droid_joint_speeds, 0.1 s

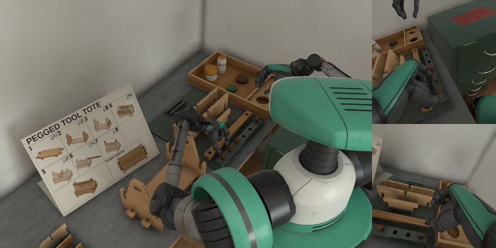R joints 40 60 -35 78 104 -49 -17, 573 -321 200, 6 48 -87, 94 25 21, 28, tips 15 25 124, 21 68 125, 4 69 125, -12 69 122, -28 71 109. L joints 43 7 -44 69 68 -73 -24, 462 -83 96, -35 -17 -92, -42 91 0, 20, tips 15 -23 124, 15 -71 125, 6 -43 75, -10 -40 66, -21 -39 60. Torso joints 356. Base. Camera -311 471 1131, 63 -33 -70, -46 -89 0

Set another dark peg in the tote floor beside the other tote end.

[0.00, 0.00, 0.00, 0.01, 0.00, 0.00, 0.00, 0.71, 0.000, 0.000, 0.000, 0.000, 0.000, 0.000, 0.000, 0.000, 0.000, 0.000, 0.000, 0.000, 0.000, 0.000, 0.000, -0.02, -0.04, -0.01, -0.09, -0.01, 0.06, -0.07, 0.79, 0.000, 0.000, 0.000, 0.000, 0.000, 0.000, 0.000, 0.000, 0.000, 0.000, 0.000, 0.000, 0.000, 0.000, 0.000, 0.000, 0.000, 0.000, 0.00]
